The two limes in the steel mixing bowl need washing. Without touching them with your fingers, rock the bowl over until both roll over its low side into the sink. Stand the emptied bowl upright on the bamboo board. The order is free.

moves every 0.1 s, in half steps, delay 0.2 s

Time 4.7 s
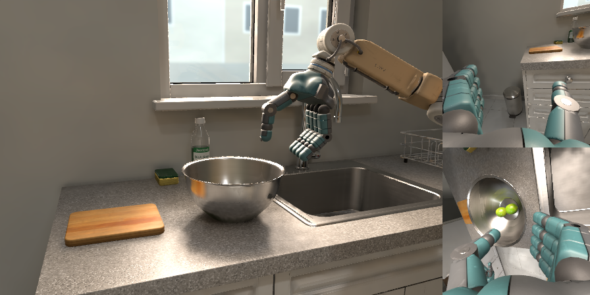C512 R541544466458591496590542508069t500451681i543545684m514545684r486545684l457545684e642519459 L449587323449507586586510551157t500597680i543407683m514407683r486407683l457407683e559573236

R506570506500498507500t500511498i500496499m500496499r500496499l500496499
R501570502500500512500t500504500i500497500m500497500r500497500l500497500
R500566500499502514500t500508498i500496499m500496499r500496499l500496499
R499560498499500514500t500501500i500499500m500499500r500499500l500499500
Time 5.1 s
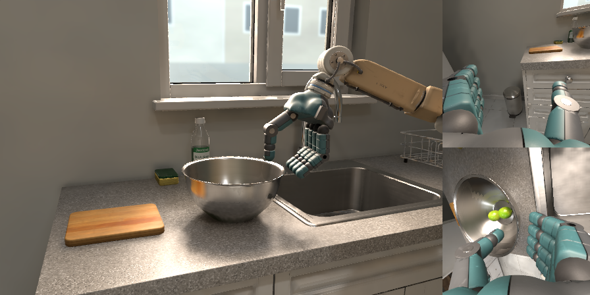C512 R541558468456590495589544509053t500459681i543537684m514537684r486537684l457537684e646526457 L449587323449507586586510551157t500597680i543407683m514407683r486407683l457407683e559573236

R498550497500500512500
R498542497501500509500
R500530496
R501518497499502503500
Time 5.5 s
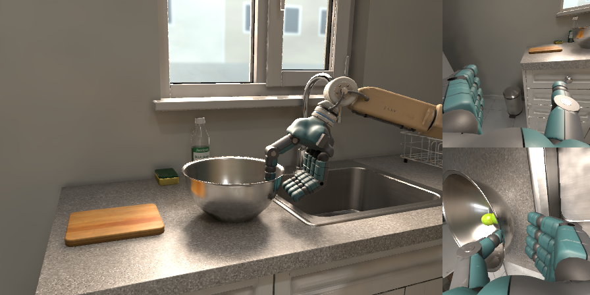C512 R541572468448585494585552509044t500464680i543534683m514534683r486534683l457534683e653533452 L450587323449507586586510551157t500597680i543407683m514407683r486407683l457407683e559573236

R502508499
R502500496
hold
hold
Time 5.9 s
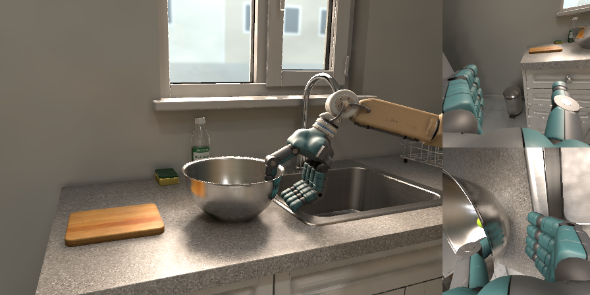C512 R540577468446584494583555508045t500464680i543534683m514534683r486534683l457534683e654537450 L449587323449507586586510551157t500597680i543407683m514407683r486407683l457407683e559573236

hold
hold
R500494500
hold
hold
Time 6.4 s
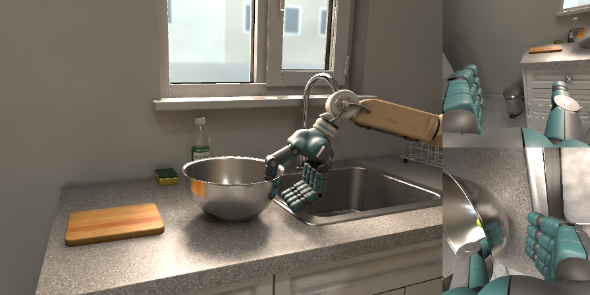C512 R541577468446584494584554508045t500464680i543534683m514534683r486534683l457534683e654537450 L450587323449507586586510551157t500597680i543407683m514407683r486407683l457407683e559573236

hold
Rt500504501i500495502m500495502r500495502l500495502
Rt500504500i500487497m500487497r500487497l500487497
Rt500503500i500487497m500487497r500487497l500487497
Ri500487496m500487496r500487496l500487496
Rt500503500i500487496m500487496r500487496l500487496
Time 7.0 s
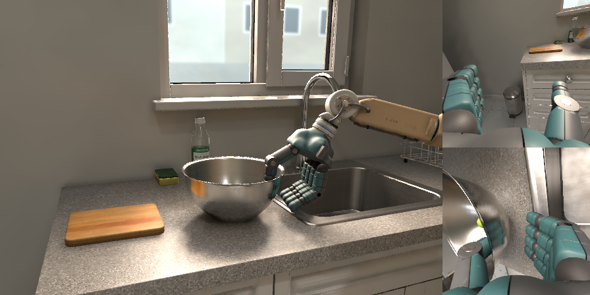C512 R540577468446584494583555508039t500465681i543530684m514530684r486530684l457530684e654537450 L450587323449507586586510551157t500597680i543407683m514407683r486407683l457407683e559573236

Ri500488495m500488495r500488495l500488495
Rt500504500i500488495m500488495r500488495l500488495
Rt500505499i500488494m500488494r500488494l500488494
Ri500488494m500488494r500488494l500488494
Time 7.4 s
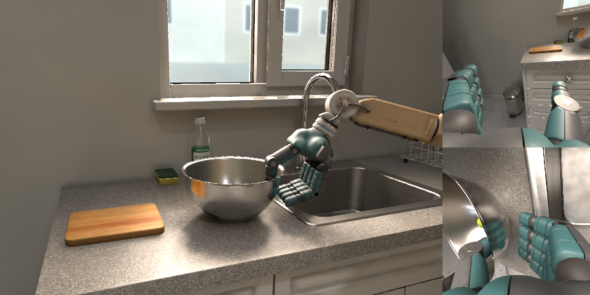C512 R540577468446584494583555508021t500467681i543513678m514513678r486513678l457513678e654537450 L449587323449507586586510551157t500597680i543407683m514407683r486407683l457407683e559573236

Ri500489494m500489494r500489494l500489494
Rt500502499i500489493m500489493r500489493l500489493
Rt500500499i500489493m500489493r500489493l500489493
Rt500498499i500490492m500490492r500490492l500490492
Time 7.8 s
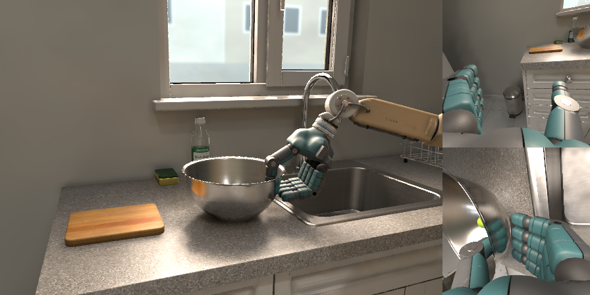C512 R540577468446584494583555508005t500469680i543500672m514500672r486500672l457500672e654537450 L449587323449507586586510551157t500597680i543407683m514407683r486407683l457407683e559573236

Rt500497500i500490492m500490492r500490492l500490492
R501496497t500497501i500490492m500490492r500490492l500490492
Rt500498501i500491492m500491492r500491492l500491492
Rt500500501i500491491m500491491r500491491l500491491
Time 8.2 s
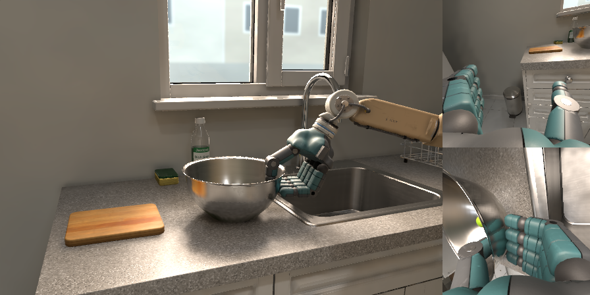C512 R541577468446584494584554508000t500467680i543488663m514488663r486488663l457488663e654537450 L450587323449507586586510551157t500597680i543407683m514407683r486407683l457407683e559573236

Rt500504501i500491491m500491491r500491491l500491491
Rt500509500i500492491m500492491r500492491l500492491
Rt500514498i500492491m500492491r500492491l500492491
hold
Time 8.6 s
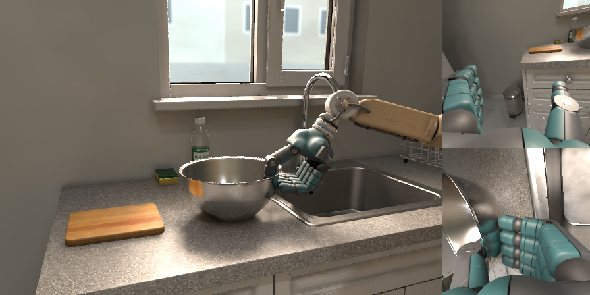C512 R540577468446584494583555508000t500461682i543479656m514479656r486479656l457479656e654537450 L449587323449507586586510551157t500597680i543407683m514407683r486407683l457407683e559573236

hold
R501492497501500502500t500512496i500496494m500496494r500496494l500496494
R501486497t500516495i500496493m500496493r500496493l500496493
R502478496500500504500t500519495
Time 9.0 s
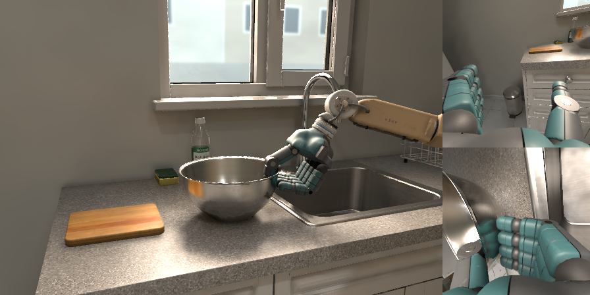C512 R540577468446584494584554508000t500461682i543477653m514477653r486477653l457477653e653537450 L450587323449507586586510551157t500597680i543407683m514407683r486407683l457407683e559573236

R502470496500500507500t500522494i500496495m500496495r500496495
R502464496499500510500l500495495
R502464496501500509500t500521494
R503468498501500509500
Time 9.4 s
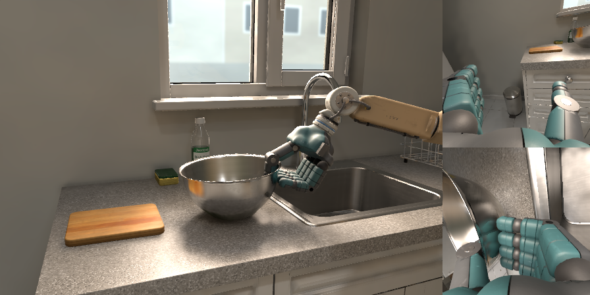C512 R540574468445584495583555508000t500462681i543478652m514478652r486478652l457478651e655535451 L449587323449507586586510551157t500597680i543407683m514407683r486407683l457407683e559573236

R501478497
hold
hold
hold
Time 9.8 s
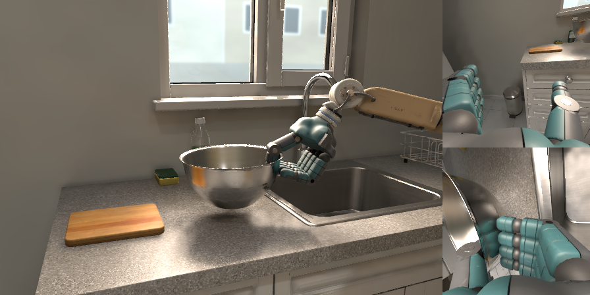C512 R541569468443582495581558508000t500462681i543478652m514478652r486478652l457478651e657529453 L450587323449507586586510551157t500597680i543407683m514407683r486407683l457407683e559573236

R509490508499502505500
R521488520499508505500
R537484532494514506500
R547480538488518503500
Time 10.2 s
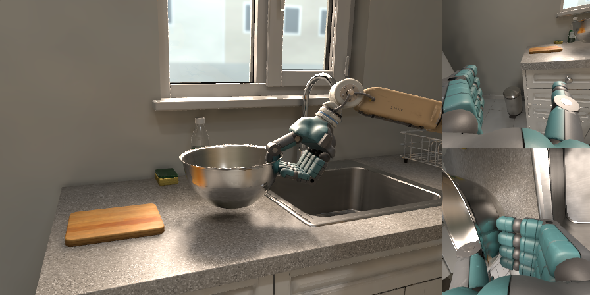C512 R541569469442582494581558507000t500462681i543478652m514478652r486478652l457478651e658528453 L449587323449507586586510551157t500597680i543407683m514407683r486407683l457407683e559573236

R553478536479520500500
R555478528473520502500
R554476522469518502500t500507500
R553476516469518502500t500511499
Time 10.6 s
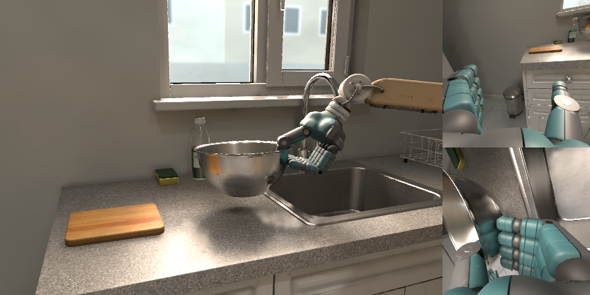C512 R550566477443582494582557491000t500462680i543478652m514478652r486478652l457478652e667514455 L450587323449506586586510551157t500597680i543407683m514407683r486407683l457407683e559573236

R552480509468516505500t500515499
R550484506468516505500t500516498
R548486503466516506500t500517497
R546488499467514507500t500519496
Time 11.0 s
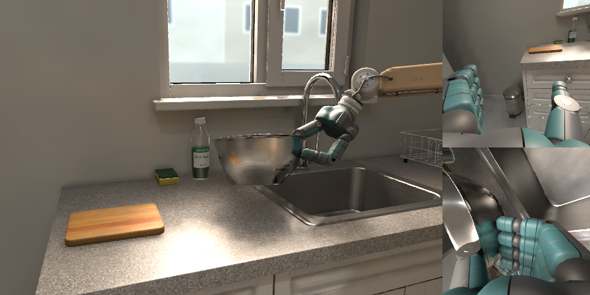C512 R561563481442580483579551467000t500462681i543478652m514478652r486478652l457478652e673498456 L449587323449507586586510551157t500597680i543407683m514407683r486407683l457407683e559573236

R545488497468512509500
R544488496467514510500
R544490496467514510500
R543492494467512510500
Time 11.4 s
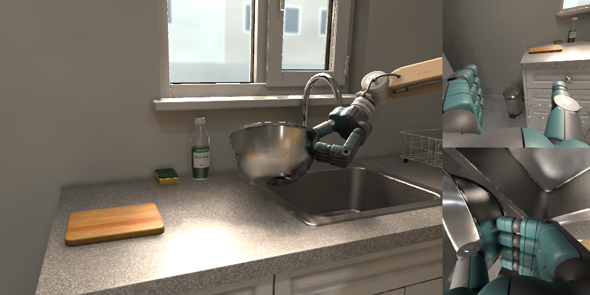C512 R571561483438573471573541446000t500462681i543478652m514478652r486478652l457478652e676489454 L450587323449507586586510551157t500597680i543407683m514407683r486407683l457407683e559573236

R542492492468510512500
R541494490468510512500
R539494491469510514500
R537494492469510514500
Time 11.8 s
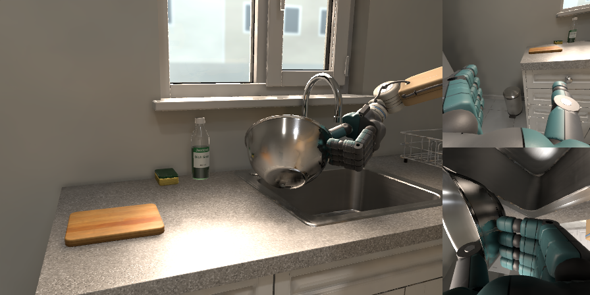C512 R580560483431560460565528429000t500462681i543478652m514478652r486478652l457478652e679490453 L450587323449507586586510551157t500597680i543407683m514407683r486407683l457407683e559572236

R537494492467510515500
R534496492468508516500
R531496494468506516500
R528496496468506516500
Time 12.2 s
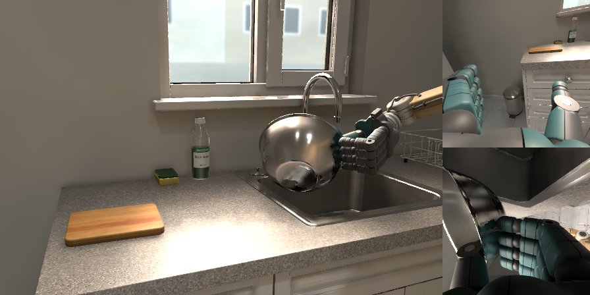C512 R588560482423544453557513419000t500462681i543478652m514478652r486478652l457478652e683498451 L450587323449507586586510551157t500597680i543407683m514407683r486407683l457407683e559572236

R526496497469506518500t500508498
R521494497469504518500t500513497
R516494500469502518500t500518495
R510492501469500518500t500522494
